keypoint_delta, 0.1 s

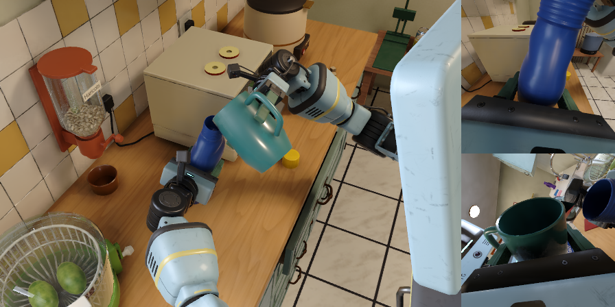R 27 551 617, -37 3 -93, -50 84 23, 94. L -63 712 696, 31 23 92, 90 24 -37, 64. Camera 1784, 0 71 71, 100 1 0

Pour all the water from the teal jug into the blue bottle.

R499501501496500502505496497 L500500500496498501504500498
